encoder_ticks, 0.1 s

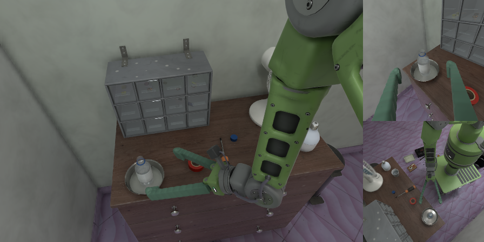R joints -13 59 127 129 64 -5, 547 338 147, 34 79 -50, 92 -40 0, 140. Torso joints 110. Camera 193 227 742, 70 10 -71, 9 -99 -5
1901,2723,3491,3515,2772,1987,140,110

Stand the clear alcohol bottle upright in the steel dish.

done
